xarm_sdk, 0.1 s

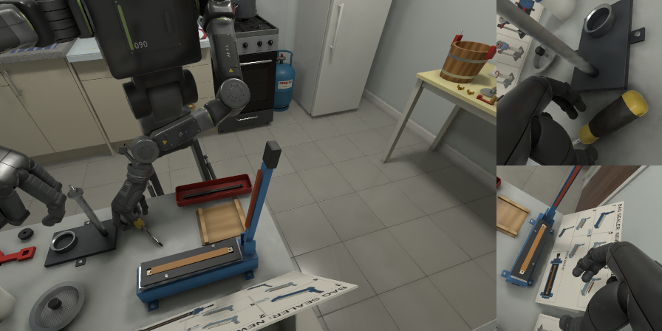R 556 -327 402, -8 -16 -98, 41 89 -17, 52, tips 15 13 124, 24 80 125, 6 81 125, -10 40 66, -22 39 60. L 313 -239 38, 11 4 -99, -37 93 0, 46, tips 14 -17 124, 24 -79 125, 7 -76 125, -10 -39 62, -21 -39 57. Base. Camera 877 -176 659, -63 38 -68, 52 85 -1
right.set_servo_cartesian([556.0, -326.7, 402.4, -170.0, -0.3, 155.2])
right.set_gripper_position(459)
right.move_thumb(14.6, 13.4, 124.5)
right.move_index(23.9, 79.8, 125.2)
right.move_middle(6.5, 80.7, 125.0)
right.move_ring(-9.9, 40.0, 66.0)
right.move_little(-21.6, 39.0, 59.7)
left.set_servo_cartesian([313.0, -238.8, 37.6, -179.9, 6.6, -158.4])
left.set_gripper_position(406)
left.move_thumb(14.4, -16.9, 124.3)
left.move_index(23.9, -79.1, 125.0)
left.move_middle(6.9, -76.4, 124.9)
left.move_ring(-9.9, -39.2, 62.4)
left.move_little(-21.4, -39.4, 57.5)
base.move(0.0, 0.0, 0.0)

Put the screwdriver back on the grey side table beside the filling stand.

right.set_gripper_position(458)
right.move_thumb(14.6, 13.7, 124.5)
right.move_index(23.9, 80.0, 125.3)
right.move_middle(6.5, 81.6, 125.2)
right.move_ring(-10.0, 39.9, 65.9)
right.move_little(-21.1, 39.4, 59.3)
left.set_servo_cartesian([310.4, -231.0, 74.4, -179.9, 6.6, -158.5])
left.set_gripper_position(403)
left.move_thumb(14.5, -16.6, 124.3)
left.move_index(23.9, -76.7, 125.7)
left.move_middle(6.8, -76.3, 124.7)
left.move_ring(-10.0, -39.1, 64.3)
left.move_little(-21.3, -39.4, 58.7)
